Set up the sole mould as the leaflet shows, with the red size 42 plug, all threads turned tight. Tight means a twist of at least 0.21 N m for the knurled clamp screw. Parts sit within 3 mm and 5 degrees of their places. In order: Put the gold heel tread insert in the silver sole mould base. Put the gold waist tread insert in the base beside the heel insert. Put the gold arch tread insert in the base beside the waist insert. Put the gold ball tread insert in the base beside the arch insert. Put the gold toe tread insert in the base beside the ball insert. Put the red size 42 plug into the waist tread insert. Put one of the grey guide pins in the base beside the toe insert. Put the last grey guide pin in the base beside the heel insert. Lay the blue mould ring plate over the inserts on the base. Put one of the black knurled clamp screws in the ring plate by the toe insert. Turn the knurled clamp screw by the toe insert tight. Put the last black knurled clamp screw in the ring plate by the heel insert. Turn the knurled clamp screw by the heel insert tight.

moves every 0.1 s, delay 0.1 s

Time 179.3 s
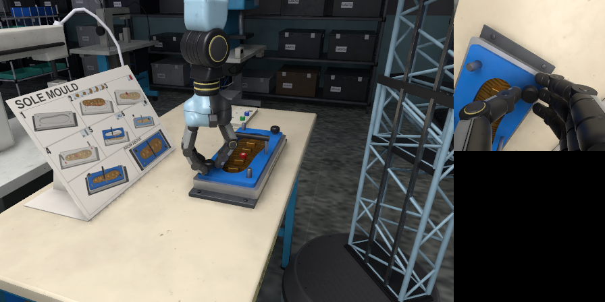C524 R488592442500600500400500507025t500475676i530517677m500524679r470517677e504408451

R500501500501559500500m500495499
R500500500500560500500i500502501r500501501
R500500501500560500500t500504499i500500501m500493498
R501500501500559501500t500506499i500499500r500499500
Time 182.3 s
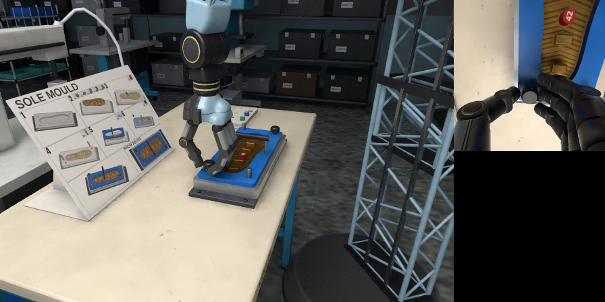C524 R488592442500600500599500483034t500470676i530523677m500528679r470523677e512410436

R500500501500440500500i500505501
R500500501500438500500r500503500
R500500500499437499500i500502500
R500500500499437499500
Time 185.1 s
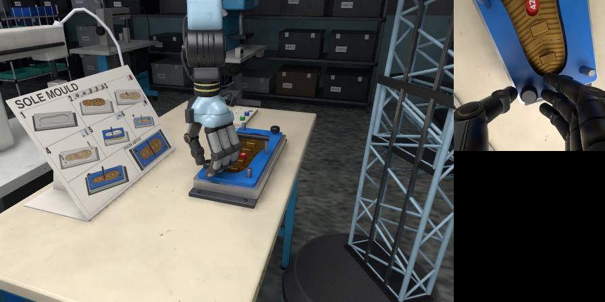C524 R488592442500600501579501439040t500467676i530531678m500531679r470530678e497411472

R500500500500455499500
R500500501499455500500
R500500500499456500500e497507518
R501500500500457500500
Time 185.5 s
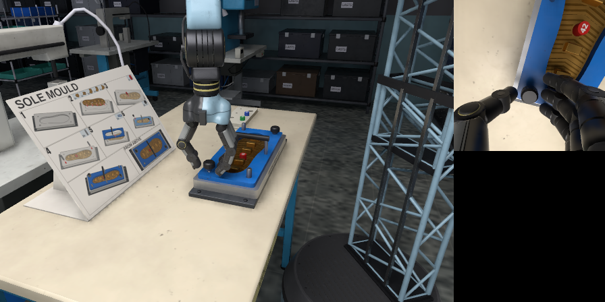C524 R488592442500600500600500497040t500467676i530531678m500531679r470530678e496413478

R500500500500457500500e498505514
R499499500500456500500
R500500500500456500500
R500500499500458500500e499502504
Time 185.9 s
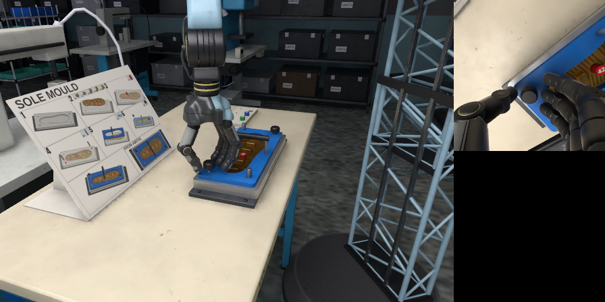C524 R488592442500600501579500561040t500467676i530531678m500531679r470530678e495415483

R500500500500462499500
R500500500500472499500
R501501501499485500500
hold
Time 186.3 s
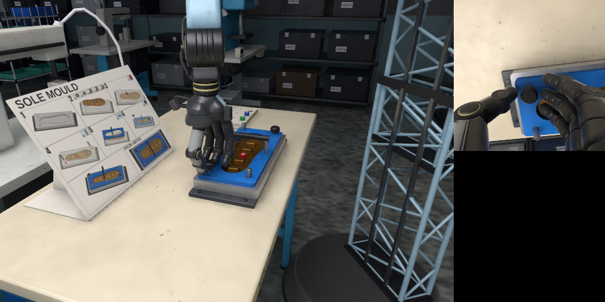C524 R488592442500600501543499590040t500467676i530531678m500531679r470530678e495416485

hold
hold
hold
hold
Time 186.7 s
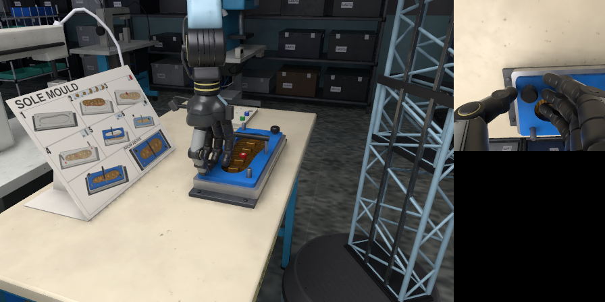C524 R488592442500600500542500591040t500467676i530531678m500531679r470530678e495415485

R500500500t500504500i500497500m500495499r500497500
R500500500500501500500t500505500i500496500m500494499r500495500
Rt500505500i500496500m500494500
R500500500500503500500t500505500i500496500m500495500r500495500
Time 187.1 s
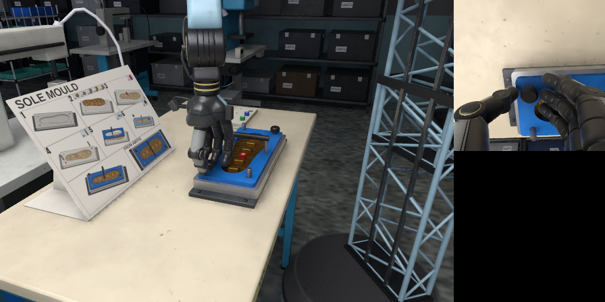C524 R488592442500600500542500591032t500471676i530528678m500526678r470527678e495415485

R500500500500512500500t500505500i500496500m500496500r500495500
R499500500500522500500i500496500m500499500
R499500500500533500500t500504499i500499500m500498500r500499500
R500500500501540500500t500511496i500496499m500493498r500496499e502495483
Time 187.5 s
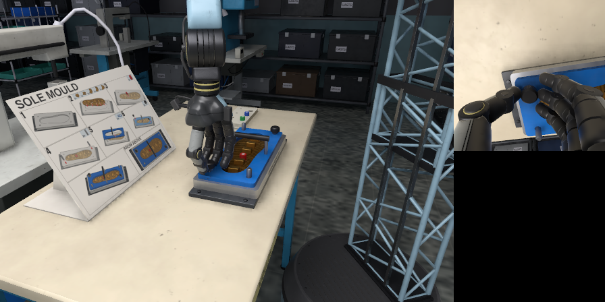C524 R488592442500600500560500580027t500474676i530523678m500524678r470522678e495415484

R500500500501543500500t500516494i500494498m500490497r500494498e504492476
R500500500500544500500t500513495i500495498m500491497r500495498
R501500501500545500500t500512496i500497499m500489497r500496499
R502499501500545500500t500508497i500500501m500491498r500499500e503495484
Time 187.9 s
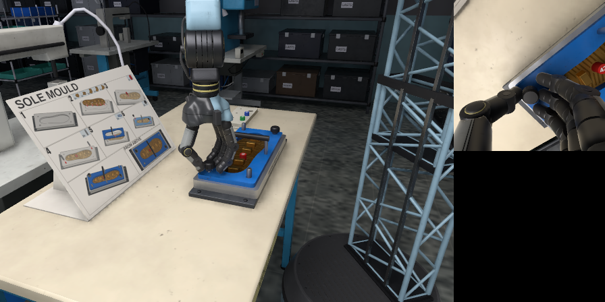C524 R488592442500600500595500532024t500477675i530518676m500525678r470517676e496413476

R502499500501546500500t500507498i500501501r500501501e504494481
R502500500501546501500m500492498e504496481
R502500500500548501500t500506498i500501500r500502500e505494479
R501500500500549500500t500505498i500502500m500493498r500502500e506495476
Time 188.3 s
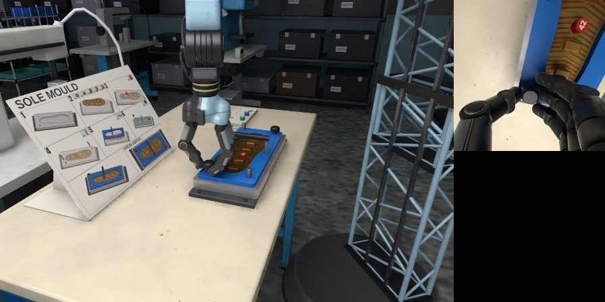C524 R488592442500600501595500470025t500476676i530519677m500524678r470517677e498411469

R501500500500551500500t500505499m500494499
R501500499501556500500t500504499m500493499
R501500499501560500500t500505498m500492498
R500500500500563500500t500507498
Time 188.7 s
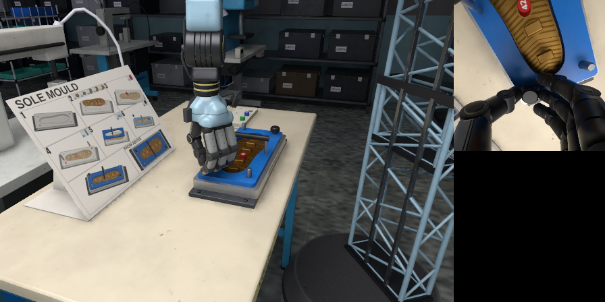C524 R488592442500600501549500413025t500475676i530521677m500524678r470519677e501409459

R500500500500563501500t500507498m500494498
R500500500500563501500m500493498
R500500500501562500500
R500500500500563500500
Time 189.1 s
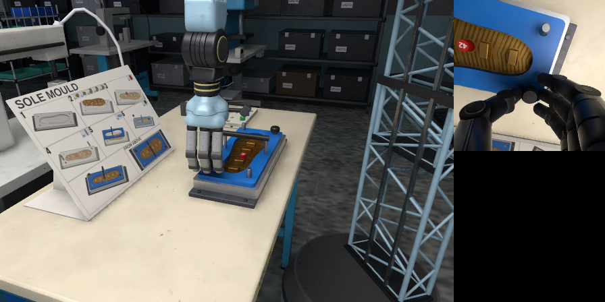C524 R489592442500600500464500407025t500476676i530521677m500524678r470519677e503409453

R500500500500563500500
R500500500500563500500
R499500500501562500500
R499500501501562500500
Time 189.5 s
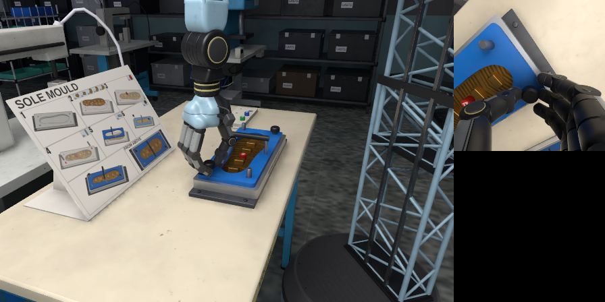C524 R489592442500600500405500468025t500476676i530521677m500524678r470519677e504409450

R500500501500563500500
R500500501500563501500
R500500501500563501500
R500500501501563500500
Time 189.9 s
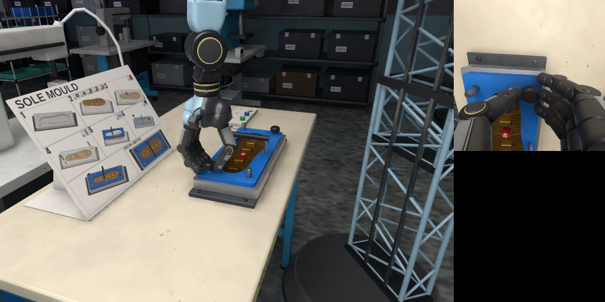C524 R488593442500600500415500552025t500476676i530521677m500524678r470519677e505409447

R500500501500563500500
R500500501500562500500
R500500502500562500500
R500500501501563500500e504502491
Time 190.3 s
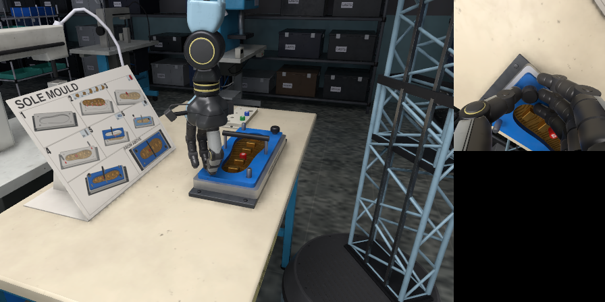C524 R488593442500600500475500597025t500476676i530521677m500524678r470519677e506409446

R501500501501563500500e505502489
R501500501501566500500
R501500501500566500500t500506498m500494498
R501500501500561500500
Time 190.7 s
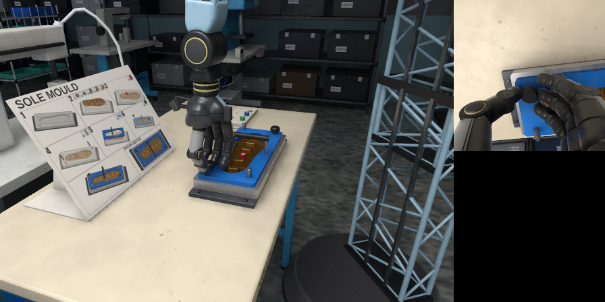C524 R488593442500600500567500574025t500475676i530521677m500524678r470519677e509409440

R501500501500558500500
R501500501501554500500
R501500501501551500500
R501500500501547500500
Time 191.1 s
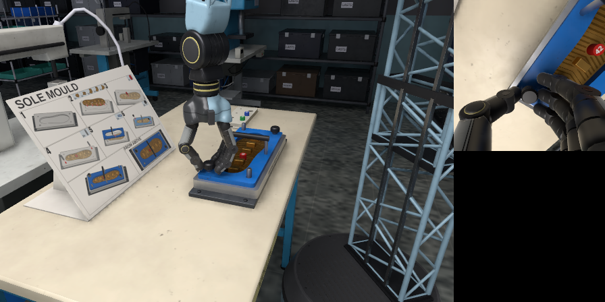C524 R488593442500600500599500513025t500475676i530521677m500524678r470519677e512410434

R501500500500541500500
R500499501500531500500m500493498
R500499501500517500500t500507498
hold
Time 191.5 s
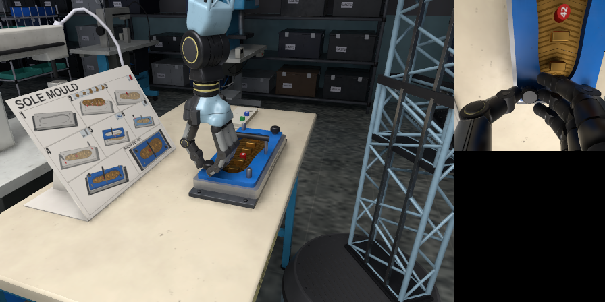C524 R488593442500600500589500454025t500476676i530521677m500524678r470519677e517412427

Rt500506498
hold
R501500500t500505498m500494498
Rt500502499m500497499
R500499500t500499500m500501500
Ri500501500r500501500
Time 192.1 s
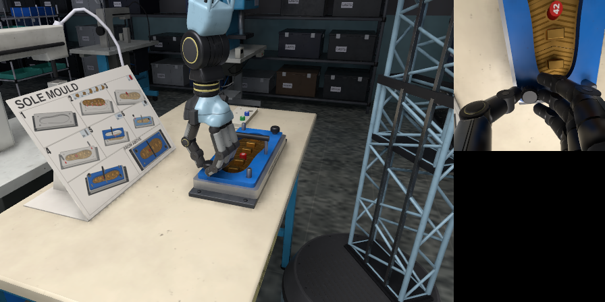C524 R488592442500600500588500453027t500475676i530521677m500525679r470519677e517412426

R500499499500499500500i500502500m500501500r500502500
R500500499500490500500t500499500m500501500
R500500499500479500500t500498500i500503500m500502500r500503500
R500500500500467500500t500493500i500506501m500505500r500507501e496498506
R500499500500458500500t500492500i500507501r500508501
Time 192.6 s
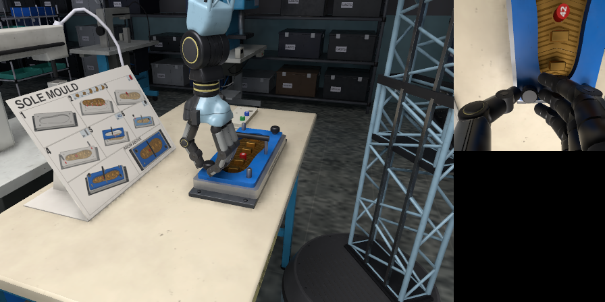C524 R488593442500600500595500470031t500473676i530524677m500527679r470522677e516412428

R500500500500452500500t500495500r500507501
R500500500500449500500
R500500501499446500500
R500499500499443500500i500501500
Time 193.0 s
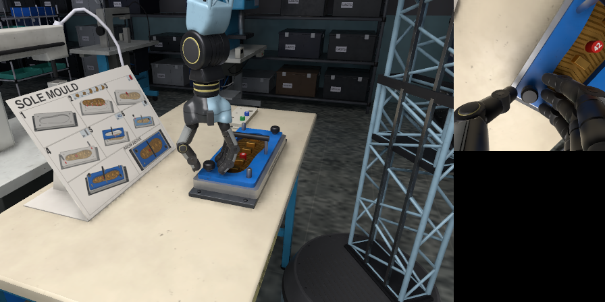C524 R488593442500600501593500536040t500467676i530529678m500530679r470529678e512410435

R500500501500440500500r500501500
R500500500500438500500
R501500499500437499500
R500500500500437499500
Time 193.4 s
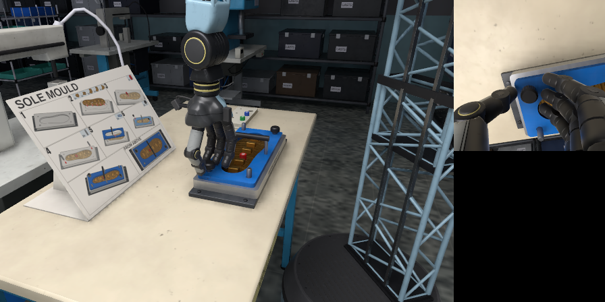C524 R488593442500600501545500589040t500467676i530530678m500531679r470530678e508409441

R501500500499437499500
R500500501499437500500
R500500501499438500500
R500500501500438500500
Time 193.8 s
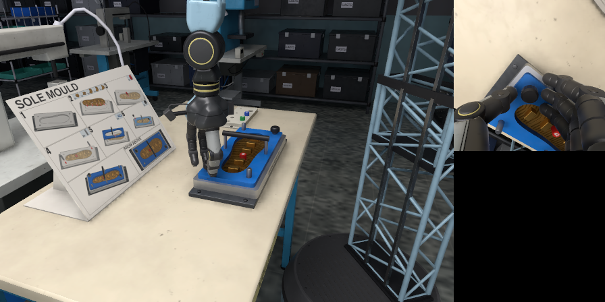C524 R488593442500600500450500586040t500467676i530530678m500531679r470530678e506409446

R500500500500438500500
R500500500500437500500
R500500500500437499500
R500500501500437499500
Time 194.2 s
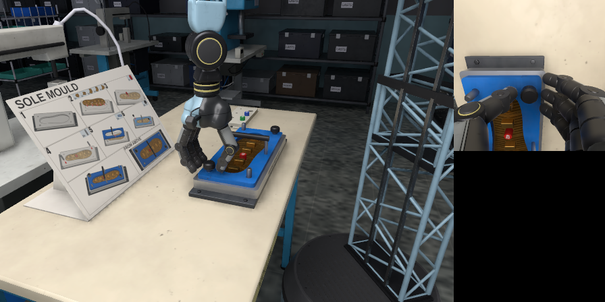C524 R488593442500600500401499517040t500467676i530530678m500531679r470530678e505409449

R500499500500438499500
R500500500499438500500
R500500500499437500500
R500500501500437500500
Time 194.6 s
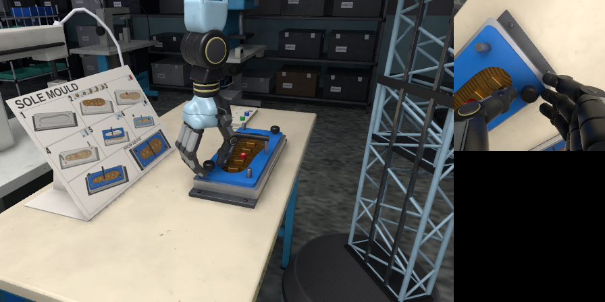C524 R488593442500600500424500435040t500467676i530530678m500531679r470530678e504409452

R500499501500438500500
R501500500500438500500
R500500500500437499500e494501517
R500500500500437499500e493502520
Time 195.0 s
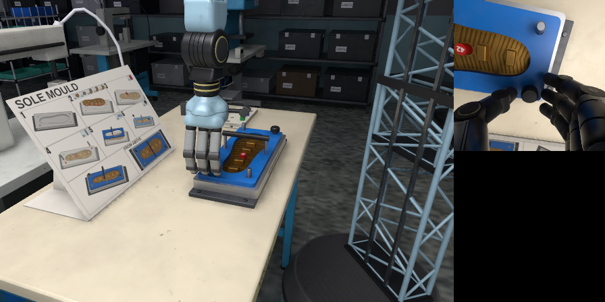C524 R489593442500600500502500400040t500467676i530530678m500531679r470530678e502409455

R499500501500438500500e492502524
R500500501500441500500
R501500500500445500500
R500500500500449500500
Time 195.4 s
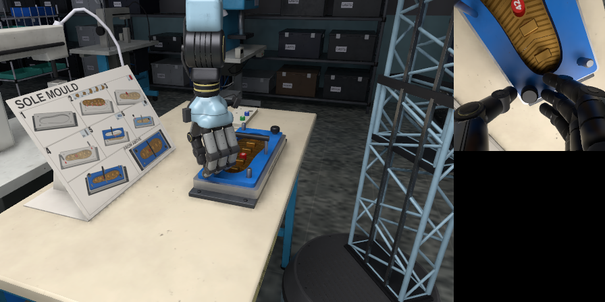C524 R488593442500600501576500435040t500467676i530530678m500531679r470530678e499410465

R500500500499452500500
R500500500499453499500
R500499500500454499500
R499499500500455500500
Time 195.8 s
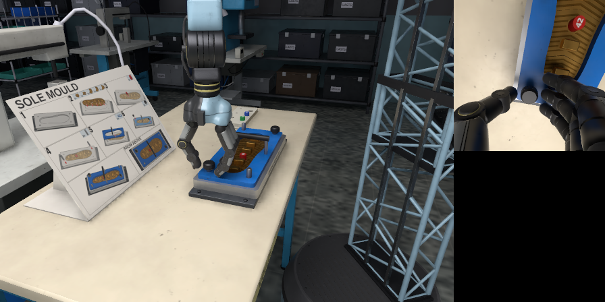C524 R489593442500600500600500497040t500467676i530530678m500531679r470530678e497412475

R499500499500455500500
R500500500500456500500
R500500500499456500500e497507518
R500500501499457500500
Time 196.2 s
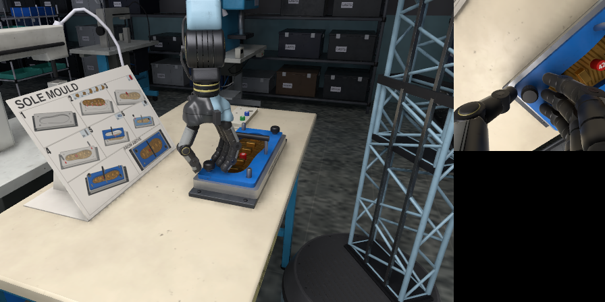C524 R488592442500600501587500550040t500467676i530530678m500531679r470530678e496413477

R500500501500460500500e498506513
R500499499500466500500
R500500500500480500500
R500500500
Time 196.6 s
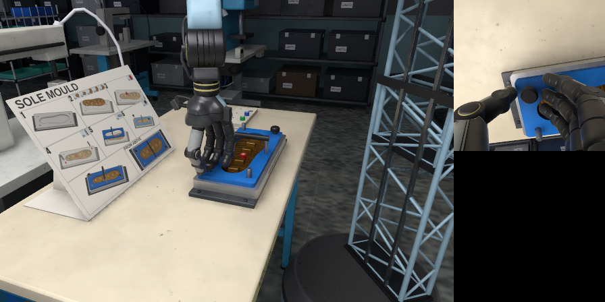C524 R488592442500600501548500588040t500467676i530530678m500531679r470530678e495415483

hold
hold
Rt500503499i500498500m500497499r500498500
Rt500506499i500495500m500494499r500495500
R501500500500501500500t500505500
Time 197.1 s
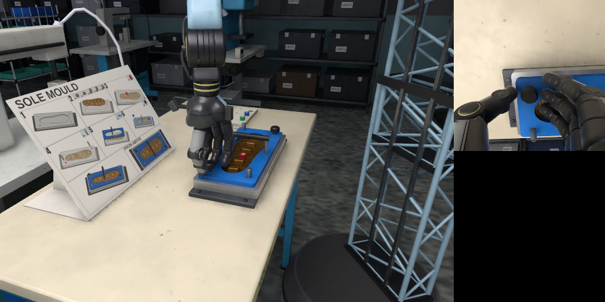C524 R488592442500600500542500591039t500467676i530530678m500530678r470530678e495415483

R501500500500503500500t500504500i500496500m500495500r500495500
R501500499500512500500t500504500i500496500m500496500r500495500
R500500500500522500500t500501500i500500501m500501500r500499500
R500500500500533500500t500507498i500497499m500497499r500497499
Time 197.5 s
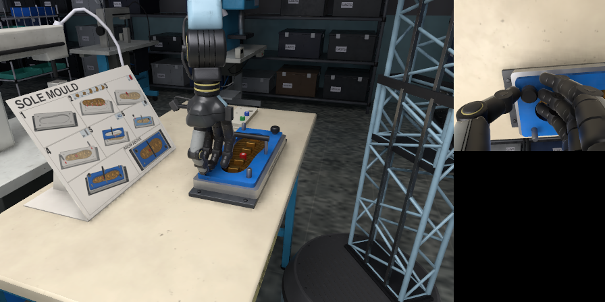C524 R488592442500600500548500588028t500473676i530525678m500524678r470524678e495415482

R500500500500540500500t500515494i500493497m500492497r500493497e500500500
R500500500500543500500t500521491i500489496m500488496r500490496
R500500501500544500500t500518493i500492498r500493498
R501499502500545500500m500487496r500496499
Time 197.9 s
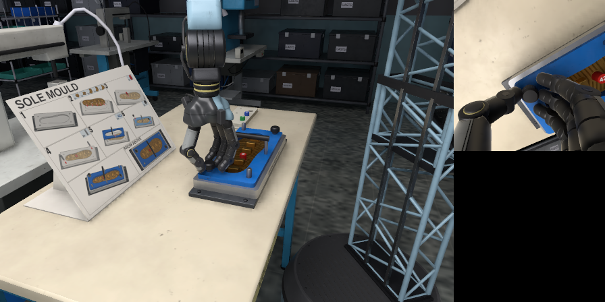C524 R488593442500600500588500547024t500478674i530516675m500524678r470516675e496414481

R502499502500545500500t500514495r500499500
R502499501500545500500t500513496i500500501m500488497r500500501e502496490
R502499501500545500500t500511496i500502501m500489497r500501501
R502500501501545500500t500510497m500489498r500502501e502496489
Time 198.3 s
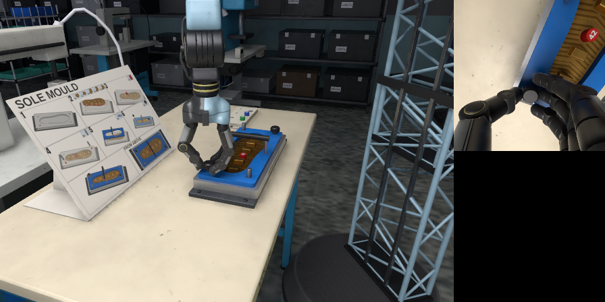C524 R488593442500600500600500494024t500478674i530514675m500525678r470514675e496413478

R502500500501545500500t500508498i500503501m500491498r500502501
R502500500500545500500t500506498i500503501m500493498r500503501
R502500500500546500500t500505498i500503501m500494498r500503501e504495482
R502500500500548500500t500504499i500503501r500503501
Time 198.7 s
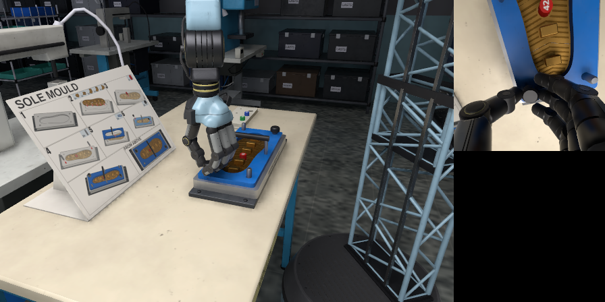C524 R488593442500600500572500431024t500477675i530517676m500524678r470517676e497411471

R501500500501549500500e506494477
R501500500501552500500
R501500500500555500500t500506498
R501500499500559501500i500499500m500492498r500499500
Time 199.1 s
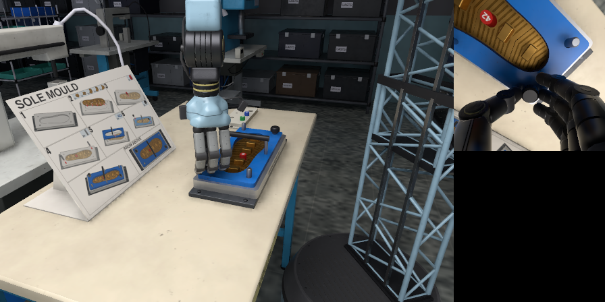C524 R488593442500600500520500402025t500476675i530519677m500524678r470519677e499410465

R501500499500562501500
R501500499501563500500
R500500500500563500500m500493499
R500500500500563500500r500501500
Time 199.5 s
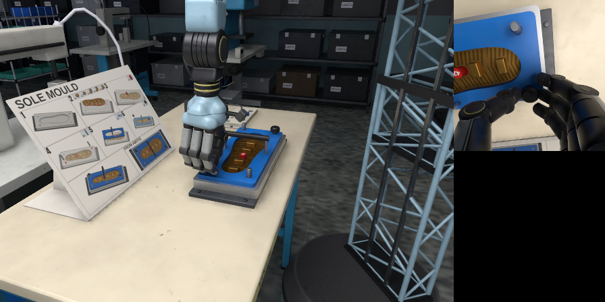C524 R488593442500600500440500420025t500476675i530519677m500524678r470518677e502409455

R500499499500563500500
R499500499500563500500t500505499i500501500m500494498
R499500500500563500500
R499500500501563500500t500505499
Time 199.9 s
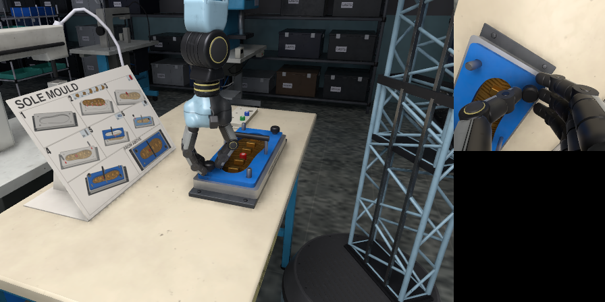C524 R488593442500600500400500507025t500476676i530519677m500524678r470519677e504409451

R499500499501562500500
R500500499501562501500m500495499
R499500500500563501500
R499500500500563501500
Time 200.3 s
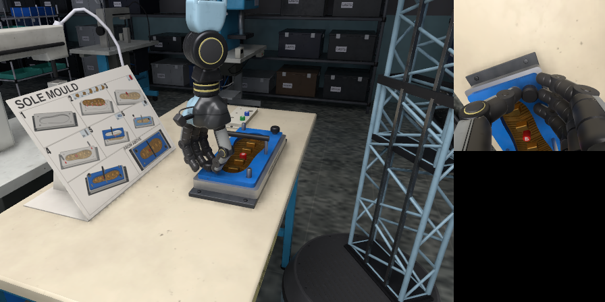C524 R489593442500600501441500581025t500476676i530519677m500524678r470519677e505409448

R499500501500563500500t500504499r500501500
R499500501500562500500i500501500e502501495
R499500501500563500500t500504499
R499500501501563500500e504499492
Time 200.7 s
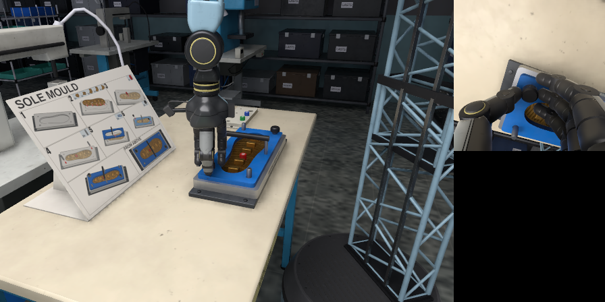C524 R488593442500600500525500597025t500475676i530520677m500524679r470520677e506409446

R500500501501563500500
R500500501501565500500
R500500500501565500500
R500500500500562500500
